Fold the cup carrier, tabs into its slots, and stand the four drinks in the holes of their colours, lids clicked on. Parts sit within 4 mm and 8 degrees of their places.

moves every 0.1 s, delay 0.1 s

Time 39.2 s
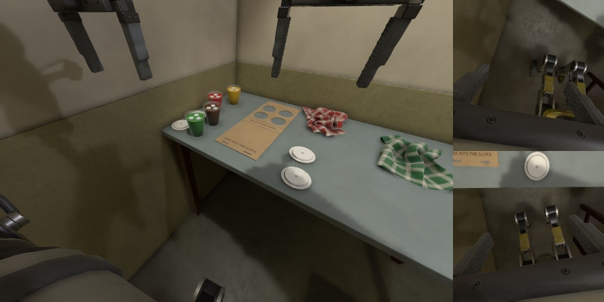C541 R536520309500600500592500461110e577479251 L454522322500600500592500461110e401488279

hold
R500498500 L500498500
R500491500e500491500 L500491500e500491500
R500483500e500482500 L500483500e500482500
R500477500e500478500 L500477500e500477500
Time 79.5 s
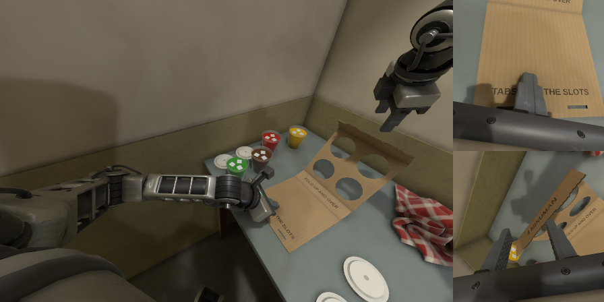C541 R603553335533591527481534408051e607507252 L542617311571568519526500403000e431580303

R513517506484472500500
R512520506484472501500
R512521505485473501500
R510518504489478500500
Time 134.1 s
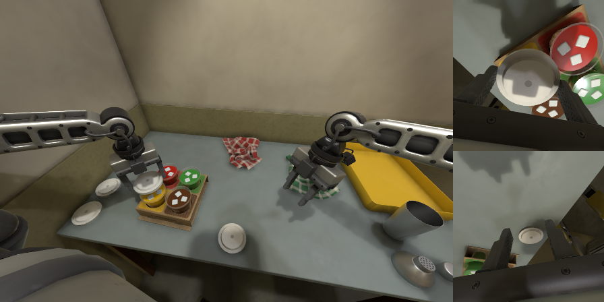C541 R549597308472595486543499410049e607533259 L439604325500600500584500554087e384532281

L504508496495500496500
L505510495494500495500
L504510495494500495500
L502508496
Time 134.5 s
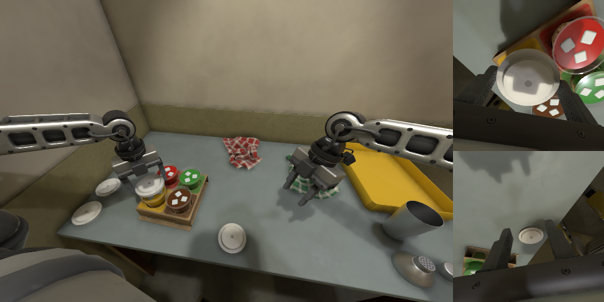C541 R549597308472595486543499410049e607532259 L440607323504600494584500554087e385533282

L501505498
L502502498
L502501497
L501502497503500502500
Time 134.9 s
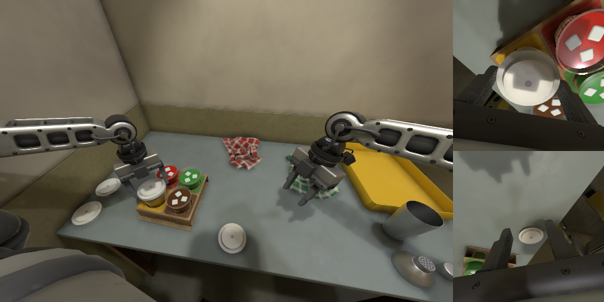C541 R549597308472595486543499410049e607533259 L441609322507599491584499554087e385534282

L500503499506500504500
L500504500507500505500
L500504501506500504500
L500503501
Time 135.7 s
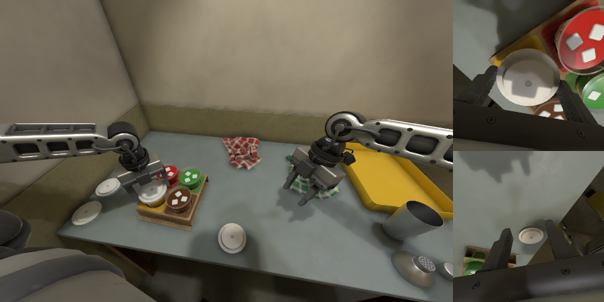C541 R549597308472595486543499410049e607532259 L441611321500600500584499554087e385534282

L500500500500500500510
L500500500500500500508
hold
hold
L500498500
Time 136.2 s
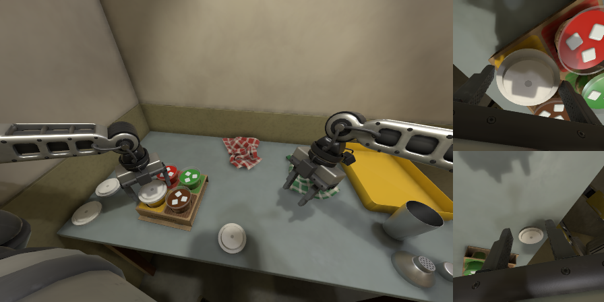C541 R549597308472595486543499410049e607532259 L441611321500600500584499554095e385534282

L500494500
L500490500
L501489500
L501492500499500501460
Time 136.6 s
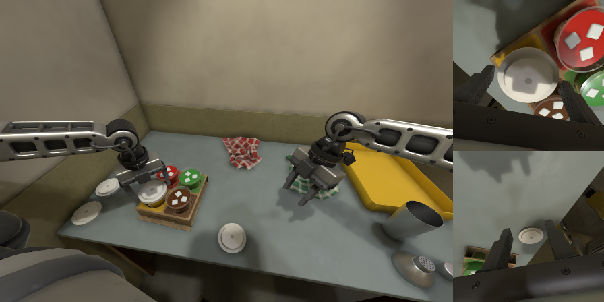C541 R549597308472595486543499410049e607532259 L442609321500600500584499554095e385533281

L500498500499500501460
L500502500500500500476
L500504500
L500506500
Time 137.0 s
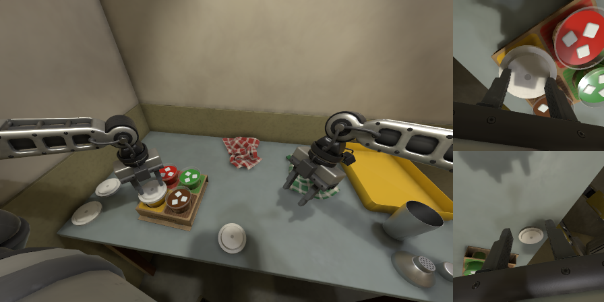C541 R549597308472595486543499410049e607532259 L442607321500600500584500554050e385533281

L500508500
L500508500
L500511500
L500513500
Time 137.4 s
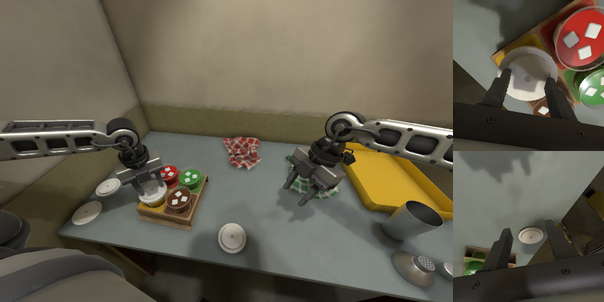C541 R549597308472595487543500410049e606533259 L442609322500600500584500554050e385534282

hold
hold
L500512500
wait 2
L500505500
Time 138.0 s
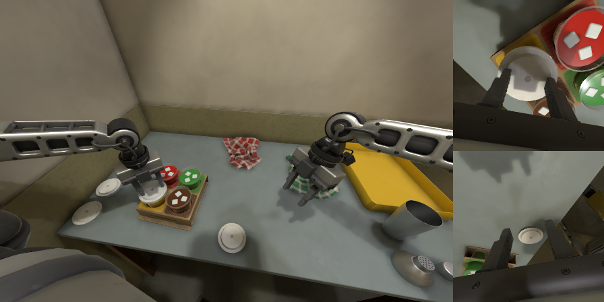C541 R549597309472595487543500410049e606533259 L441609322499600500584500554050e385534283

L500497500
L503483499
L509470496501500500540
L522473491500500500540
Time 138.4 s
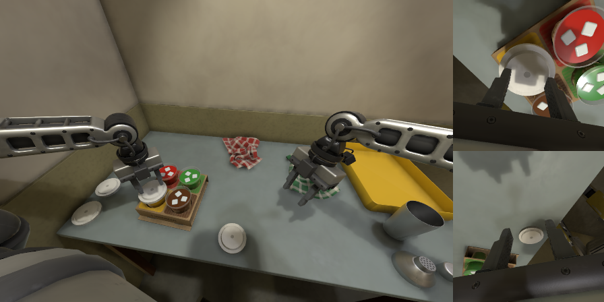C541 R549597308472595486543499410049e607532259 L443604321500600500584500554050e385533281

L534484486500500500540
L543501482500500500520
L548515480
L550522479e532539534
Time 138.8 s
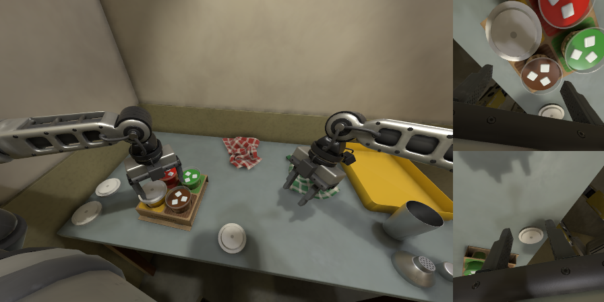C541 R549597308472595486543499410049e607532259 L458600315500600500584500554100e389540288

L550523479
L550523480
L550524479
L550524479
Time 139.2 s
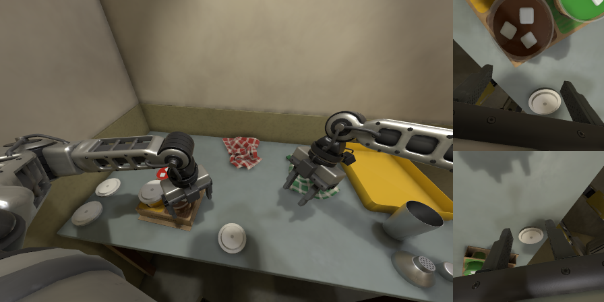C541 R549597308472595486543499410049e607532259 L480610306499600500584500554100e405557302

L549523479
L546522480
L541519482
L530514487
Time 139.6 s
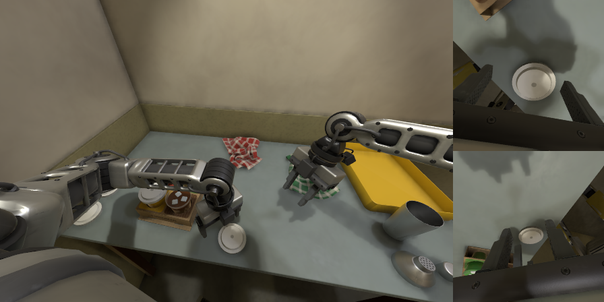C541 R549597308472595486543499410049e607532259 L500620297499600500584501554100e427572308

L519508492
L508504497
hold
L500500500
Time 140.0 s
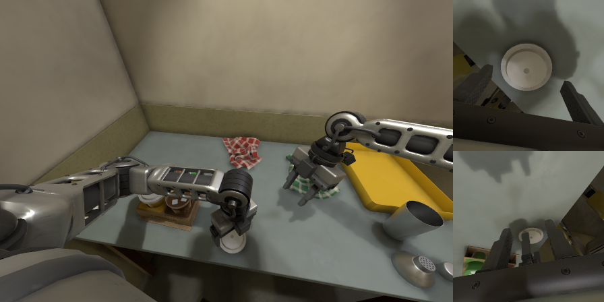C541 R549597308472595486543499410049e607532259 L507623294499600500584500554100e437577308

hold
L500501500
L499505500
L499510499
L499516499
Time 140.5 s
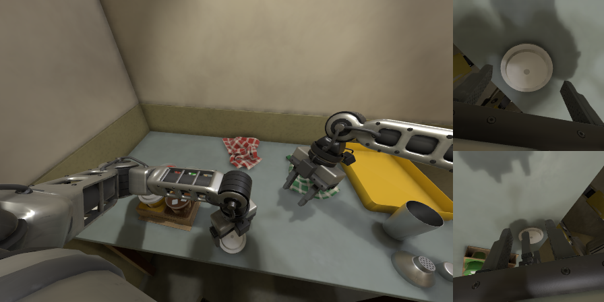C541 R549597308472595486543499410049e607532259 L507625294500600500584500554100e437577307

L499520499
L499518499
L499513500
L500507500
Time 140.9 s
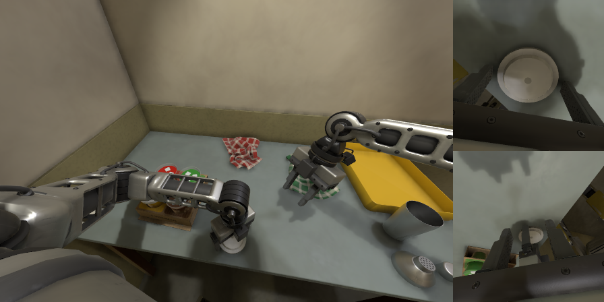C541 R549597308472595486543499410049e607533259 L507632293500600500584500554100e436579306

hold
hold
L500500500500500500484
hold
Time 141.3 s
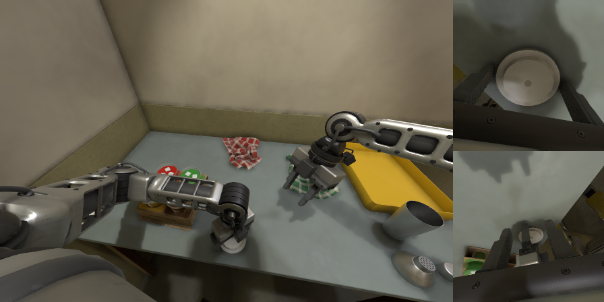C541 R549597308472595486543499410049e607532259 L507633293500600500584500554099e435579305

hold
hold
L500500500500500500496
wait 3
L500492500
L500481500
L499464501
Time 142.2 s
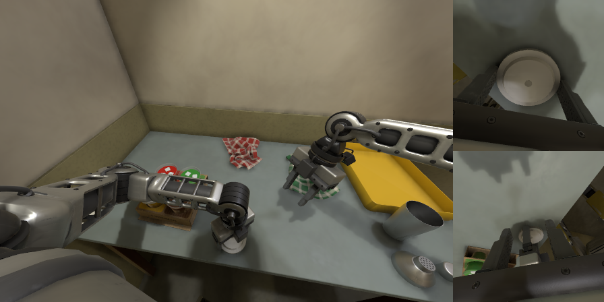C541 R549597308472595486543499410049e607532259 L507632293500600500584500554086e436579305

L495452504e500479515
L484449513e488469517
L473455523e472459515
L462471533e455459505
